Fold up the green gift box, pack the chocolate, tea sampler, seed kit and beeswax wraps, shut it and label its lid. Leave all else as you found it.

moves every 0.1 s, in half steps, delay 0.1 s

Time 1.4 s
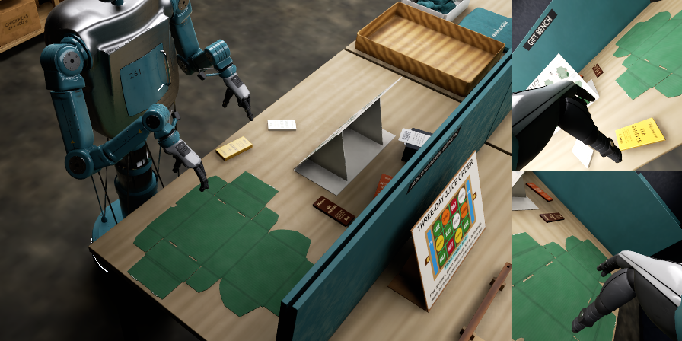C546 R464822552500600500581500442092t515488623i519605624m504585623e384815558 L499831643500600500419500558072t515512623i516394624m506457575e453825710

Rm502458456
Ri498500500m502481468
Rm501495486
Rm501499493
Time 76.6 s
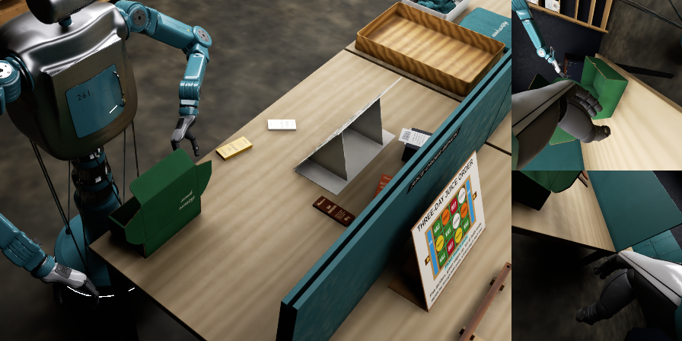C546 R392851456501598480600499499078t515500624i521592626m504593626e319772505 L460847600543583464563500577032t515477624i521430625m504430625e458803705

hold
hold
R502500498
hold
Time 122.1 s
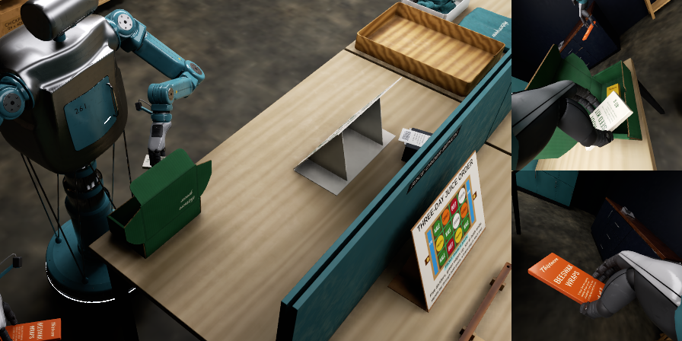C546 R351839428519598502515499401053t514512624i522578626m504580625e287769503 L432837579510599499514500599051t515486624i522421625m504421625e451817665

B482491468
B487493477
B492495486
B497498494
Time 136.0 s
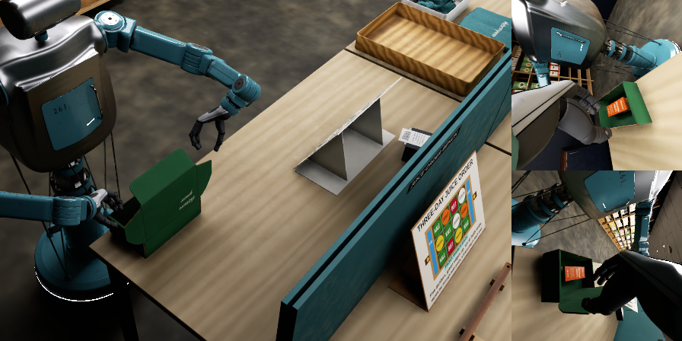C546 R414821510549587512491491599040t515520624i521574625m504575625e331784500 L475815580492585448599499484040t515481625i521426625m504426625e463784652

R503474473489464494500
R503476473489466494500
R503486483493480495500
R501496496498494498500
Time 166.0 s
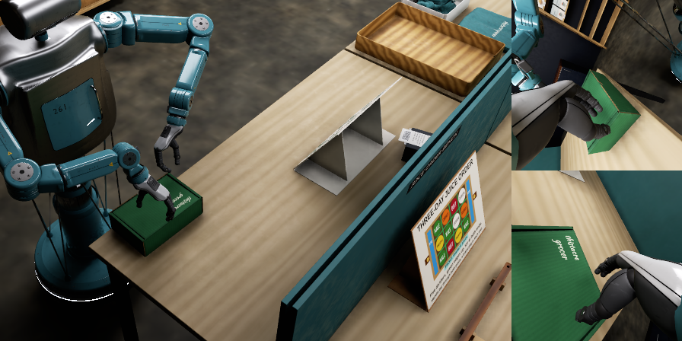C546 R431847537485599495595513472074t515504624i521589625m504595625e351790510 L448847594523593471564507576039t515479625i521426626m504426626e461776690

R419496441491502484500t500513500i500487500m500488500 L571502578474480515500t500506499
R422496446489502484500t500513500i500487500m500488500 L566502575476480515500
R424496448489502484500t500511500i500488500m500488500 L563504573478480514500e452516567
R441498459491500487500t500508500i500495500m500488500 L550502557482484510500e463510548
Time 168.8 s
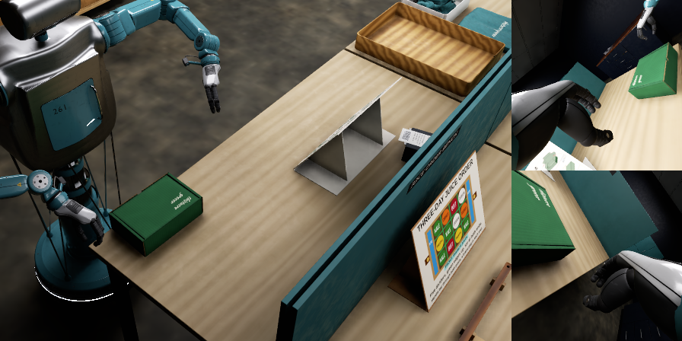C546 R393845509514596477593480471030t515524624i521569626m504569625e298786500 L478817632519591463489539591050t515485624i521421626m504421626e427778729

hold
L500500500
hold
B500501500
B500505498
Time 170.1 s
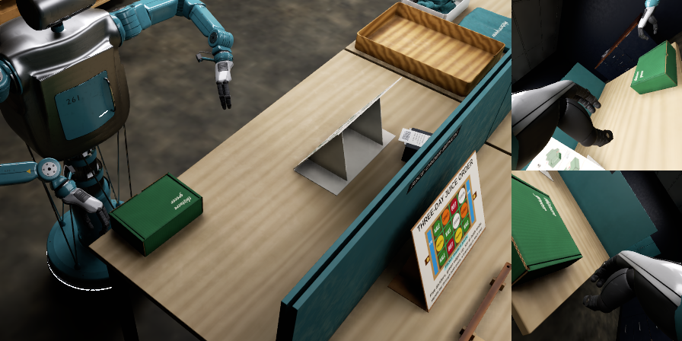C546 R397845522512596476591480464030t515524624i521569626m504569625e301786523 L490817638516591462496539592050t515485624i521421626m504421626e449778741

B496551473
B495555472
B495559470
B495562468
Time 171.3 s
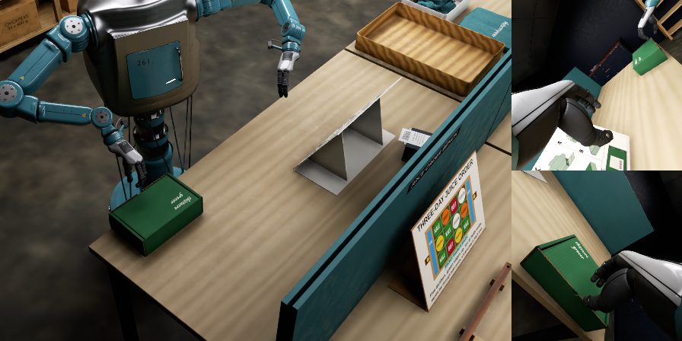C546 R420845573504596473576480438030t515524624i521569626m504569625e330786604 L544817657503591459524539589050t515485624i521421626m504421626e537778767

B495570464
B494568465
B494566466
B495564467
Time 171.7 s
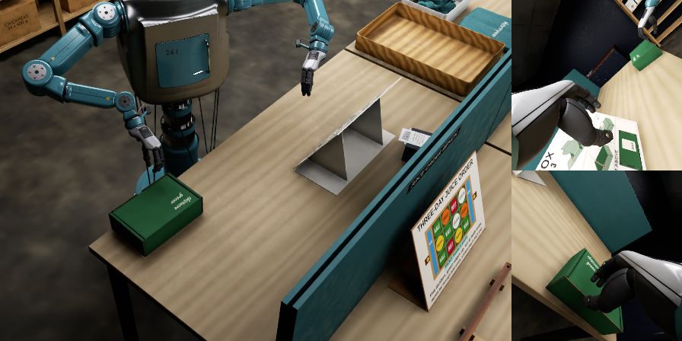C546 R432845590501596473569480430030t515524624i521569626m504569625e346786631 L565817659499591459533539586050t515485624i521421626m504421626e569778769

B496562468
B495558470
B495554472
B496551474
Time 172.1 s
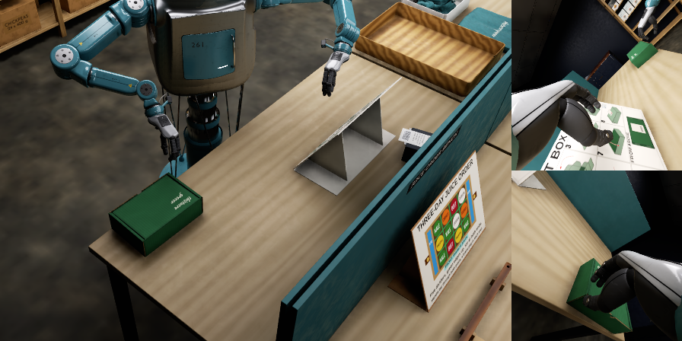C546 R445845603499596473562480424030t515524624i521569626m504569625e362786652 L583817659495591459541539582050t515485624i521421626m504421626e597778768

B496547476
B496542479
B496537481
B497532483
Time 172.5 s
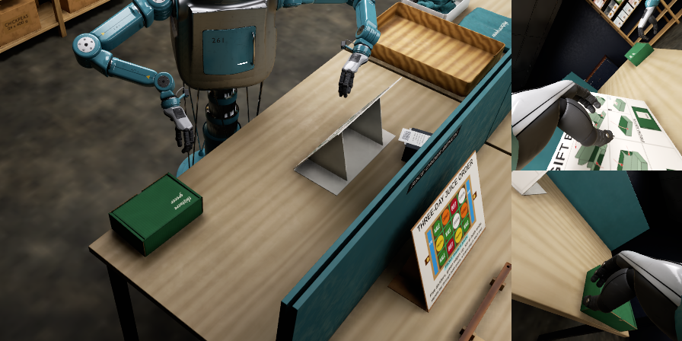C546 R455845613497596473556480420030t515524624i521569626m504569625e375786666 L597817658492591459547540579050t515485624i521421626m504421626e618778766

B498527486
B498521489
B498516492
B499510495
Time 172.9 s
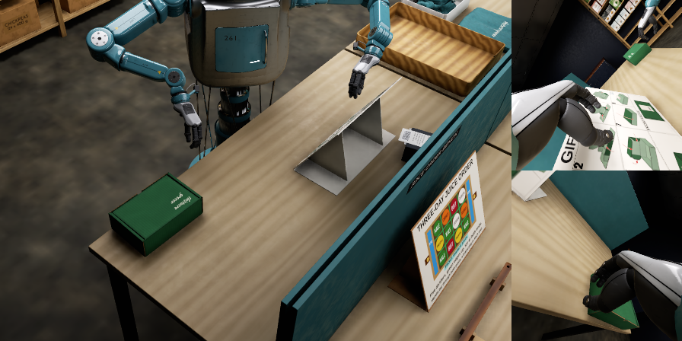C546 R460845617495596473553480417030t515524624i521569626m504569625e382786673 L604817657490591460550540577050t515485624i521421626m504421626e628778764

B499504498
hold
hold
hold
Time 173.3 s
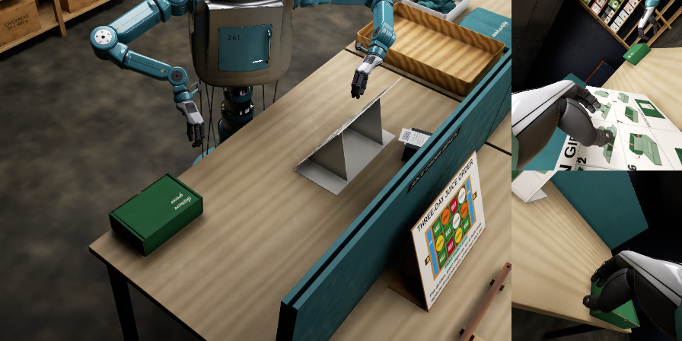C546 R461845618495596474552480417030t515524624i521569626m504569625e382786674 L605817657490591460551539576050t515485624i521421626m504421626e629778764

hold
hold
hold
L533500532498494509500e475542538
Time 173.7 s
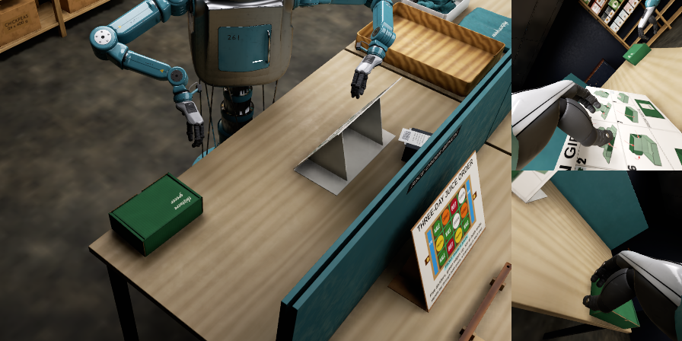C546 R461845618495596474552480417030t515524624i521569626m504569625e383786674 L605817657490591460551540576050t515485624i521421626m504421626e629778764

L566500564495490517500e446588568
L577500579494488522500e438588565
L575502579494488524500e445560550
L576502577496488523500
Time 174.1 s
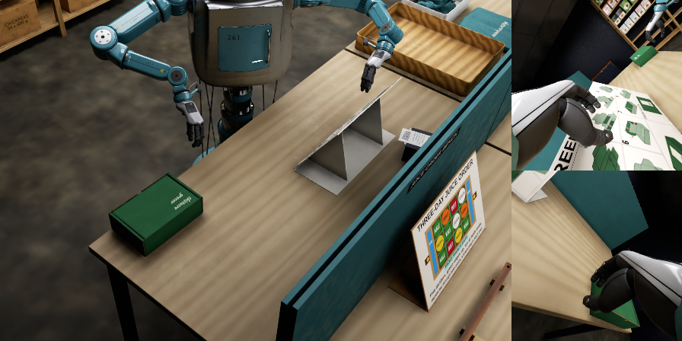C546 R461845618495596473552480417030t515524624i521569626m504569625e383786674 L618817670482588456540548578050t515485624i521421626m504420626e618795777

L576502577496488521500
L579502578496488521500
L578502576496488521500e482512514
L580502572496486521500e491504508
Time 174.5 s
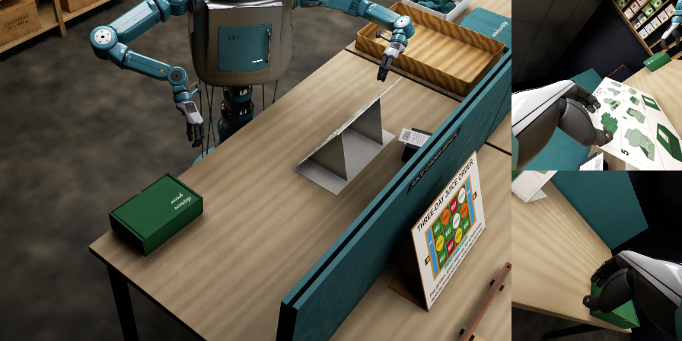C546 R461845618496596474552480417030t515524624i521569626m504569625e383786674 L634817686472582450524556579050t515485624i521421626m504420626e611800782

L582506563496482521500
L575516528500476520500
L562526484504470518500e513500485
L543530440506468511500e516498480
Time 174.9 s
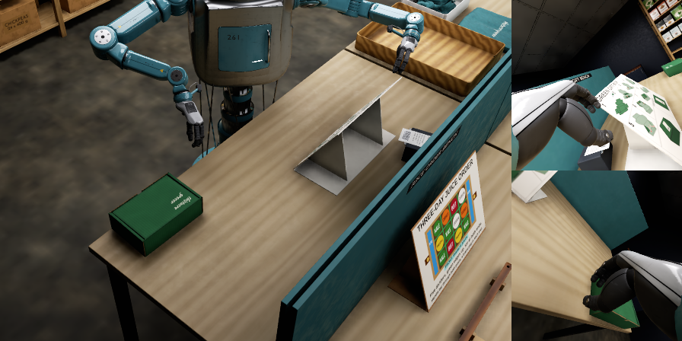C546 R461845618495596473552480417030t515524624i521569626m504569625e383786674 L650820695467576444503560580050t515485624i521421626m504420626e612801780

L524534414509470504500e518500476
L513534402511470502500e521496473
L511534400510470500500e527490470
L510532398510470500500e533480463
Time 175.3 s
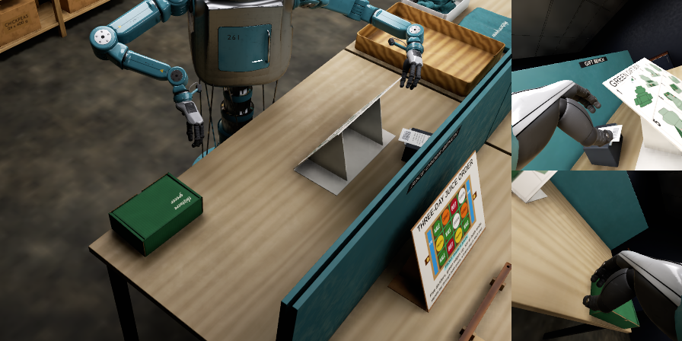C546 R461845618495596474552480417030t515524624i521569626m504569625e383786674 L656827677476579443482554582050t515485624i521421626m504420626e617800774

L510530404508472500500e538472458
L506518440504482499500
hold
hold
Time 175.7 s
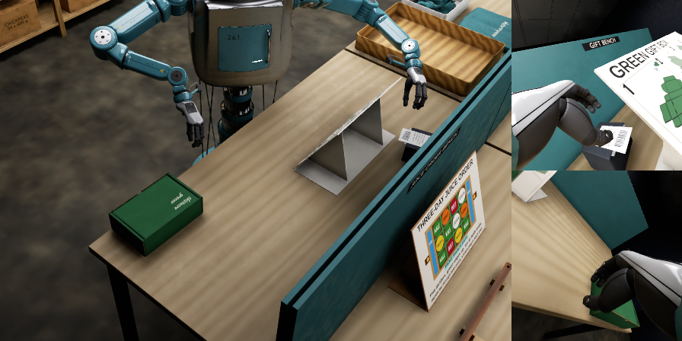C546 R461845618495596474552480417030t515524624i521569626m504569625e383786674 L658833661485581444468550581050t515485624i521421626m504420626e622796768

hold
hold
hold
hold
L499520506487500494500t500495501i500505500m500505500
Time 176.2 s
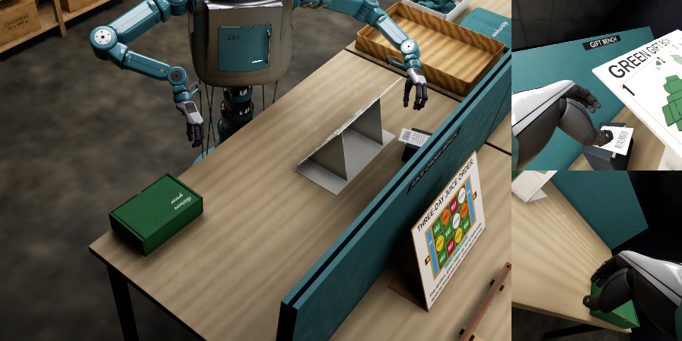C546 R461845618495596473552480417030t515524624i521569626m504569625e383786674 L658832661485581444469550581050t515485624i521421626m504420626e622796768

L498540509473500489500
L494550509469500488500t500495500i500506500m500505500
L491548508469500488500t500495500i500506500m500505500
L493548507467500488500t500495500i500506500m500505500
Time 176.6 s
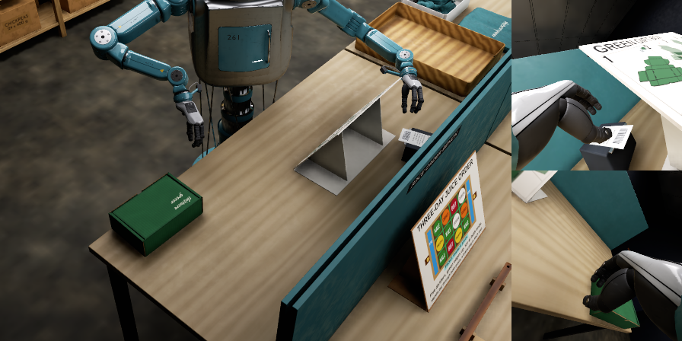C546 R461845618495596474552480417030t515524624i521569626m504569625e383786674 L657841663492568428474569568038t515480625i521427626m504426626e607819764

L496550509467500488500t500496500i500506500m500505500
L495552507469500486500t500495500i500506500m500506500
L494550501471500487500t500495500i500506500m500506500
L497544486478500490500t500495500i500506500m500506500
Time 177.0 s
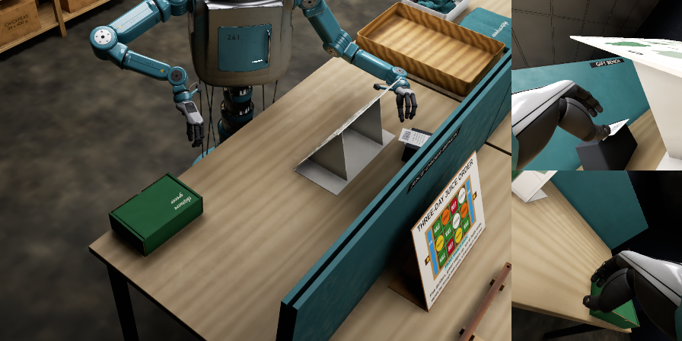C546 R461845618495596473552480417030t515524624i521569626m504569625e383786674 L656851663497549413480585549025t515474625i521435626m504434626e597831751

L500536469487500494500t500495500i500507500m500506500
L500528461t500495500i500507500m500506500
L500520461t500495500i500507500m500506500
L501512475t500494500i500507500m500506500
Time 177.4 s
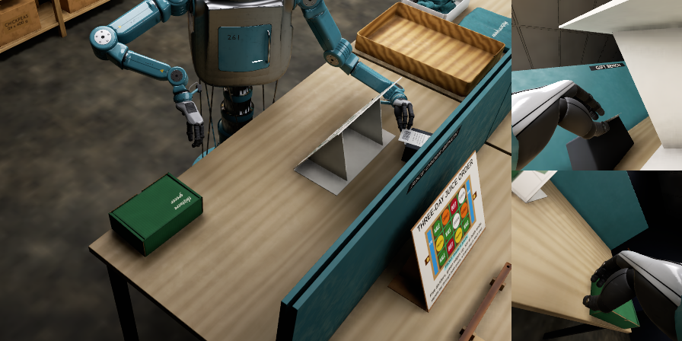C546 R461845618495596473552480417030t515524624i521569626m504569625e383786674 L656857656498544410483588543012t516468625i521443626m504441626e598831739

Lt500494500i500507500m500506500
Lt499494499m500506499
Lt499494499m500501499
L500502500t499497500i500503499m500502499
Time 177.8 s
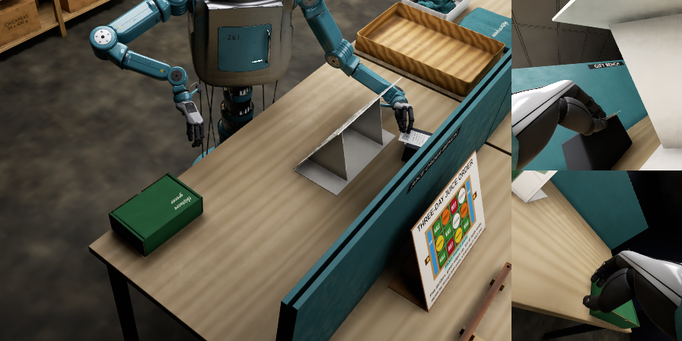C546 R461845618495596473552480417030t515524624i521569626m504569625e383786674 L656858655498544410483588544002t516463625i521448626m504444626e599831738

L500502500500500500500t500495498i500505498m500504498
Lt500493497i499507497m500506497
Lt501490496i499508497m501507497
hold
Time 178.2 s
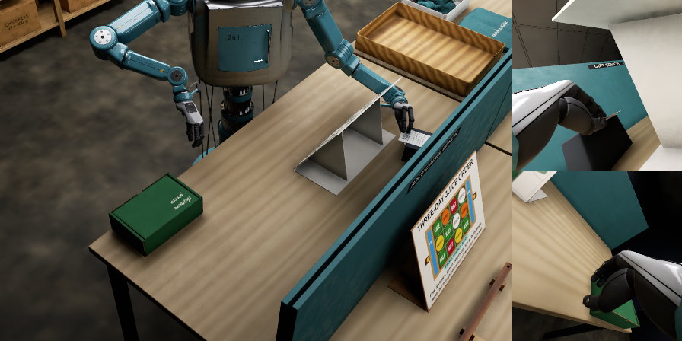C546 R461845618495596474552480417030t515524624i521569626m504569625e383786674 L656858655498544410483588544000t515462624i521450625m504445626e599831738

L500500502
L496486503
L493470505e490506533
L492460512e490504543
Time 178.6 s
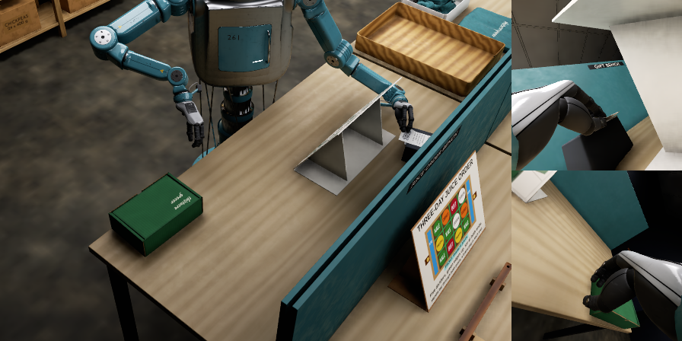C546 R461845618495596474552480417030t515524624i521569626m504569625e383786674 L655855655498544410483588544000t515461624i521451625m505447625e597832741

L493454518t502491497m500503499
L499448525t502494498i500505498m499501499
L505446534
L515448546
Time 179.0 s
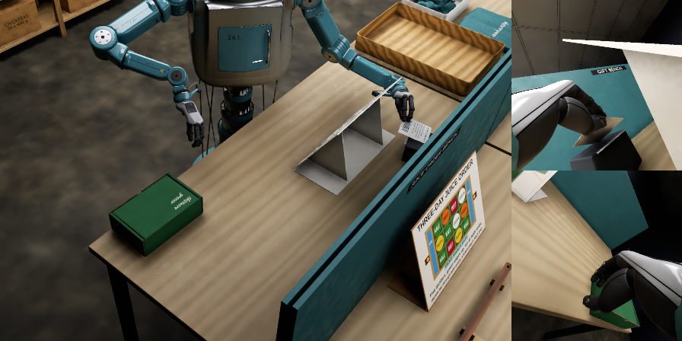C546 R461845618495596474552480417030t515524624i521569626m504569625e383786674 L655844660498544410483588544000t515461624i521451625m504447625e596831751

L522450557
L524454560
L525458556
L515474536
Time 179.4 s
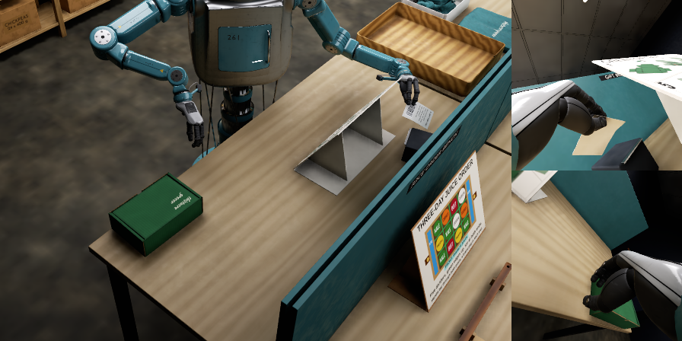C546 R461845618495596473552480417030t515524624i521569626m504569625e383786674 L660834673498544410483588544000t515461624i522451625m504447625e598828760

hold
hold
hold
hold
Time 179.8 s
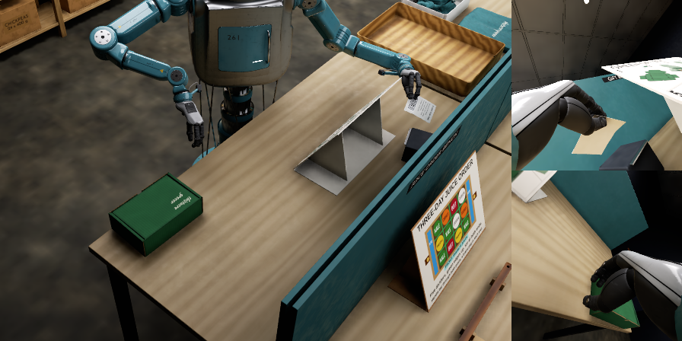C546 R461845618495596474552480417030t515524624i521569626m504569625e383786674 L660833674498544410483588544000t515461624i522451625m504447625e598827760

Rt500503500i500497500m500497500 L495474536498504509500e501486535
Rt500506499i500495499m500498500 L490446573496508519500e496474564
Rt500502500i500497500m500498500 L485434589494512524500e488476562
Rt500507499i500495499m500498500 L485434587493512524500t503492498i499506498e483484548
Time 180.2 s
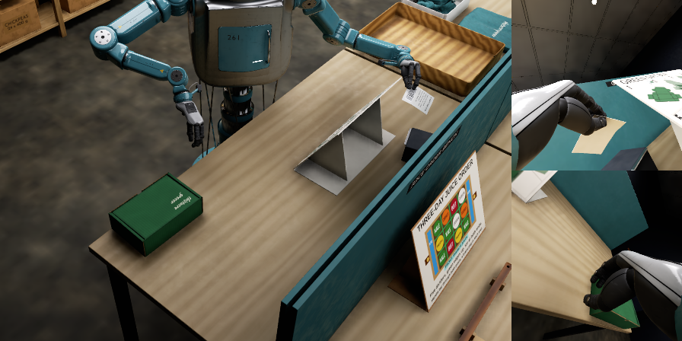C546 R461845618495596473552480417024t515528624i521565625m504567625e383786674 L658824687489541410475587543000t515461624i522451625m504447625e597823771

Rt500499500i500501500m500499500 L486436582493510524500t503491497i499507497e482488540
L486438584494510524500e483488536
L485436587494512524500i499508497m501502500e485488529
L482438583493512524500e485488527
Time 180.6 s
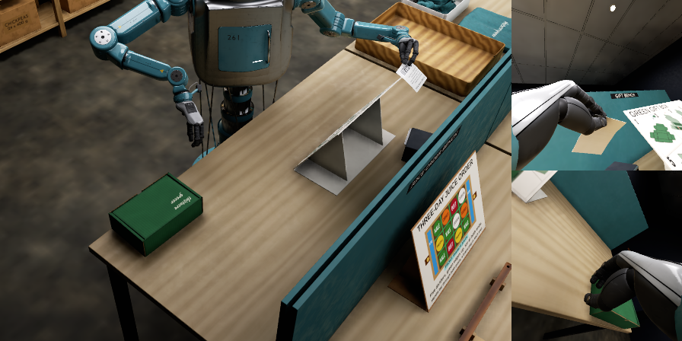C546 R461845618495596473552480417024t515528624i521566625m504566625e383786674 L655809705475534409463583542000t516460624i522450625m504447625e593821779

L465442568493514524500e474498524
L444450548494514522500e462508516
L425472505496512513500e451520508
L415498462497510505500e445526499
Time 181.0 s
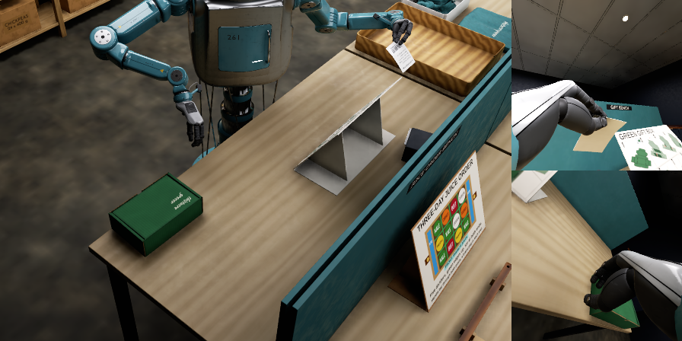C546 R461845618495596473552480417024t515527624i521566625m504566625e383786674 L643799715462527411455579543000t516461624i522451625m505447625e585822783

L414514438496508501500e445530489
L417518433497506496500e448528484
L419520432497506495500e452524485
L419520430497506495500e455518491
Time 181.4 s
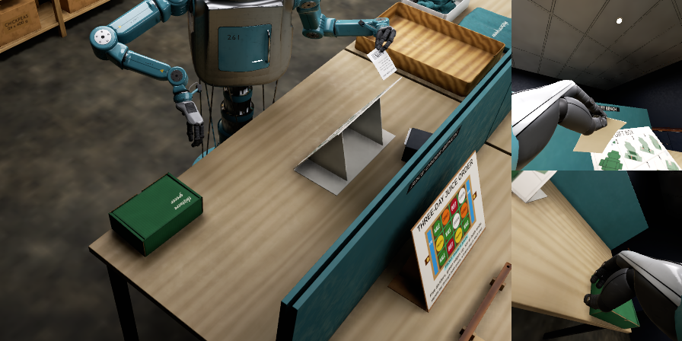C546 R461845618495596473552480417024t515527624i521566625m504566625e383786674 L624802701458525413459580543000t516461624i522451625m505447625e574828780

L417522431499506496500e457516490
L417522433499506496500e458516484
L419520432499506496500
L419520432499506494500
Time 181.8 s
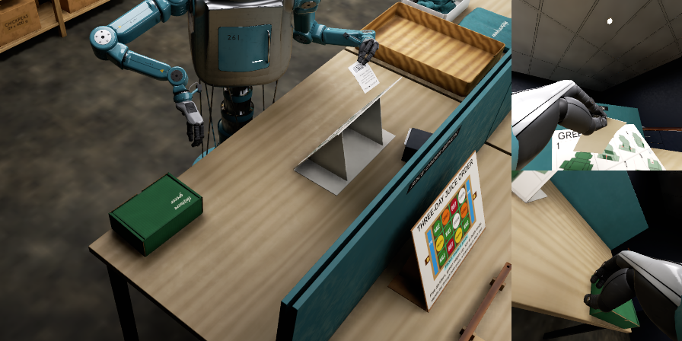C546 R461845618495596473552480417024t515527624i521566625m504566625e383786674 L606807686455526414463582544000t516461624i522451625m505447625e564831777

L419520430499504494500e473510485
L419520430499504496500e493498505
L419522432499506496500e513492516
L420522434499506494500e529492511
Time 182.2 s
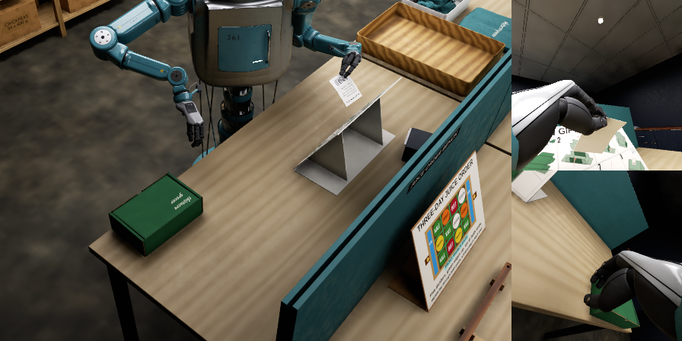C546 R461845618495596474552480417024t515527624i521566625m504566625e383786674 L588811671453526415467584544000t516461624i522451625m505447625e562832776

L419522432499506494500e537496501
L419522432501506496500e543500489
L419524432501506496500e544508477
L424524438499504496500e529516464
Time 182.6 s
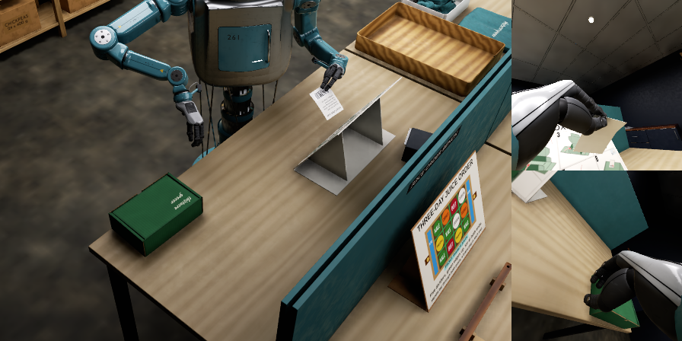C546 R461845618495596474552480417024t515527624i521566625m504566625e383786674 L570815657451527417472585544000t516461624i522451625m505447625e569833774

L453516460e513512473
L483506485502502498500e504502489
Lt503492497i498506497e504498499
L502502502t503493498i499505498m500501499
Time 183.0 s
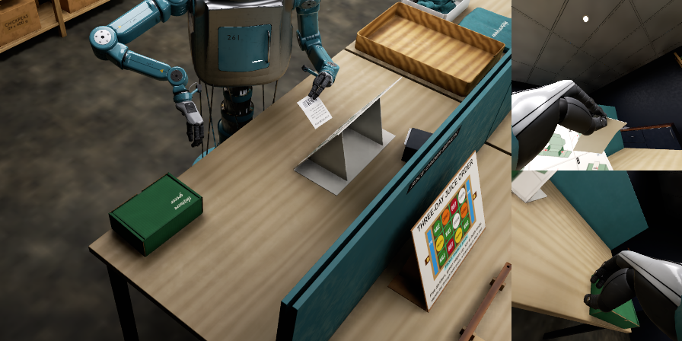C546 R461845618495596473552480417024t515527624i521566625m504566625e383786674 L564817652450527418474586544000t516461624i522451625m505447625e571834770

Li499505498
hold
B500498501
B500492505
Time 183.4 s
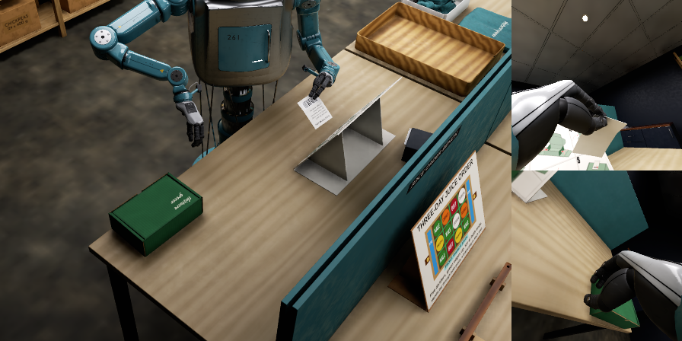C546 R461845618495596474552480417024t515527624i521566625m504566625e382786674 L564817652450528418474586545000t516461624i521450625m505447625e571834770

B501484509
B501476514
B502469519
B502462524
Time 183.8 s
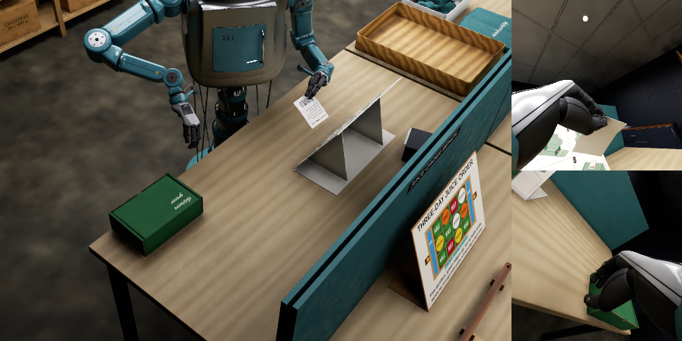C546 R457845614496596473556480419024t515527624i521566625m504566625e376786667 L558817652453528416472586544000t516461624i521450625m505447625e560834771

B502455527
B503449530
B504444534
B504440537
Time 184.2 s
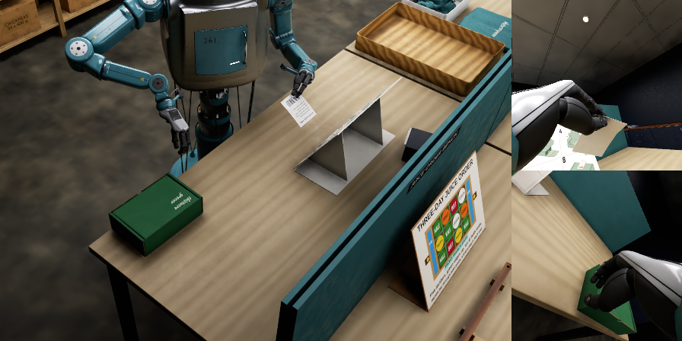C546 R447845606499596473563480425024t515527624i521566625m504566625e362786650 L545817653462528412468586541000t516461624i521450625m505447625e535834771

B504437539
B505434540
B505432541
B505432542
